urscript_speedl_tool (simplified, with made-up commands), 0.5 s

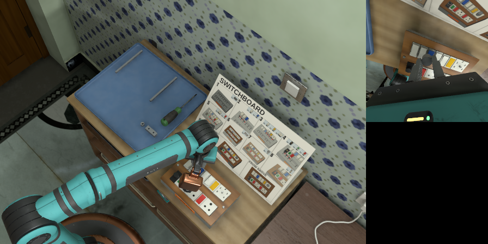R 58 1392 579, -1 100 1, 98 1 -19, 25. Camera 1500, 0 88 47, 100 0 0

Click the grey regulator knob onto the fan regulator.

speedl(in_tool([-0.099, 0.136, 0.016, 0.00, 0.00, 0.00]), a=5)
rq_move(254)
